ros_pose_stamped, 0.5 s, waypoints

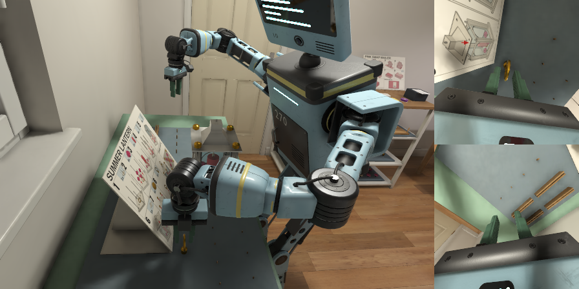R 478 -365 1092, 0 0 -100, 68 73 0, 33. L 567 307 933, 0 -1 -100, -98 20 0, 26. Base. Camera 668 771 1514, -30 -81 -51, -95 30 8
right_pose: {position: {x: 0.4777, y: -0.3649, z: 1.0920}, orientation: {x: 0.368, y: 0.930, z: 0.001, w: 0.002}}
right_gripper: {position: 0.0329}
left_pose: {position: {x: 0.5668, y: 0.3072, z: 0.9327}, orientation: {x: 0.631, y: -0.776, z: 0.003, w: 0.004}}
left_gripper: {position: 0.0264}
base: {forward: 0.0000, left: 0.0000, turn_left: 0.000}

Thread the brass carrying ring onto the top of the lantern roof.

right_pose: {position: {x: 0.4778, y: -0.3651, z: 1.0920}, orientation: {x: 0.368, y: 0.930, z: 0.001, w: 0.002}}
left_pose: {position: {x: 0.5667, y: 0.3075, z: 0.9033}, orientation: {x: 0.630, y: -0.776, z: 0.003, w: 0.003}}
base: {forward: -0.0001, left: 0.0000, turn_left: 0.000}
